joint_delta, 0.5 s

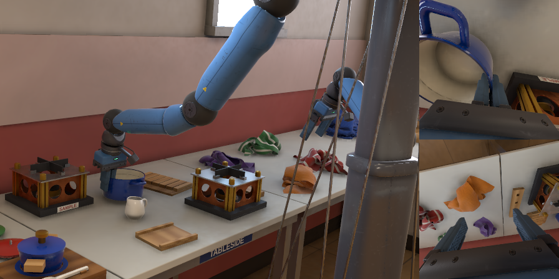R joints 8 -12 132 12 -98 -25, 419 -212 228, 38 16 -91, -38 93 1, 94. L joints 28 27 54 4 -70 -9, 570 461 49, 20 3 -98, -35 94 -4, 9. Torso joints 781. Base. Camera -1047 978 613, 86 -46 -23, -46 -89 7

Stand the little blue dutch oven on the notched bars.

R501499500501501499500 L474410822509271507491 B500500500
